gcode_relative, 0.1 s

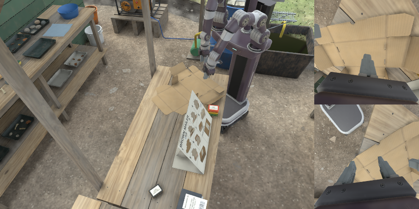R 359 -46 111, 10 14 -99, 38 91 17, 66. L 467 85 103, 8 -20 -98, 36 92 -15, 0. Base. Camera 1428 930 1288, -33 -56 -76, -80 59 -8

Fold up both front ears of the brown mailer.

T1 G91 G1 X-9.0 Y4.7 Z-4.2 A0.8 B0.1 C-7.4 S65.9
T2 G91 G1 X9.4 Y-12.9 Z-6.0 A-0.6 B-2.1 C-7.3 S0.0
